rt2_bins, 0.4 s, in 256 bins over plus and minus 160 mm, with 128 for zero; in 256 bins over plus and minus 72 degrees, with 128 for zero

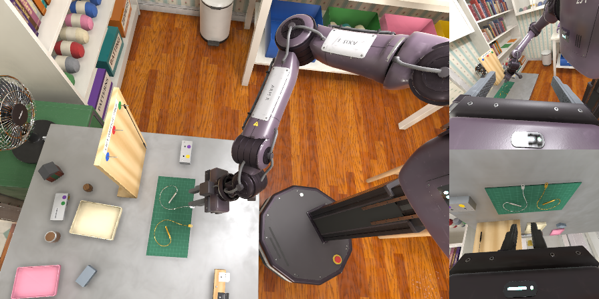R 523 -285 124, 60 -23 -76, 40 92 4, 26. L 308 163 484, -3 -97 -25, -94 11 -33, 110. Base. Camera 564 -140 882, -23 -30 -93, -91 41 9

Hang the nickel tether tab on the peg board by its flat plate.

0 135 128 81 123 126 122 195 128 128 128 128 128 128 0 128 128 128
